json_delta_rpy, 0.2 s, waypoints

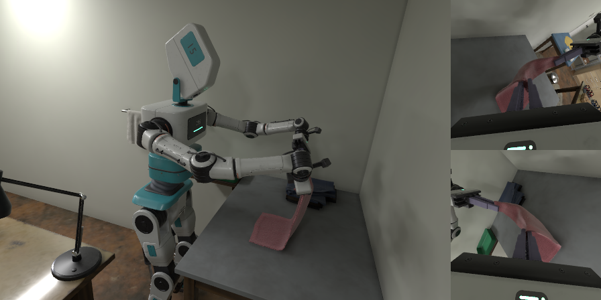R 633 -113 281, 3 73 -68, 34 -65 -68, 3. L 635 91 280, 17 -74 -65, -36 -66 65, 12. Base. Camera 632 -1120 751, -28 90 -32, 95 32 6

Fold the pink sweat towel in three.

{"right": {"position": {"x": 0.0, "y": 0.0, "z": 0.1}, "rotation": {"roll": 0.0, "pitch": -0.1, "yaw": 0.0}, "grip": 0.00}, "left": {"position": {"x": 0.1, "y": -0.6, "z": 0.6}, "grip": 0.05}, "base": {"forward": 0.1, "left": 0.0, "turn_left": 0.0}}
